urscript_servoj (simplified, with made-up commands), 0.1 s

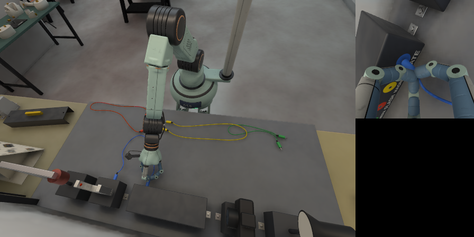R joints 12 22 117 152 15 23, 572 -103 41, 70 -5 -71, -71 5 -70, 0, tips 0 -4 130, 10 2 133, -9 3 134. Torso joints 205. Base. Camera 683 114 753, -51 -18 -84, -18 98 -9
servoj([0.2112, 0.3845, 2.0372, 2.6512, 0.2635, 0.4027])
rq_move(255)
set_thumb([0.000, -0.004, 0.130])
set_index([0.010, 0.002, 0.133])
set_middle([-0.009, 0.003, 0.134])
set_torso([0.205])
set_base([0.000, 0.000, 0.0000])

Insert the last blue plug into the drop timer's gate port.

servoj([0.2069, 0.3990, 2.0101, 2.6416, 0.2527, 0.4155])
rq_move(235)
set_thumb([0.000, 0.008, 0.120])
set_index([-0.015, -0.008, 0.111])
set_middle([0.014, -0.008, 0.111])
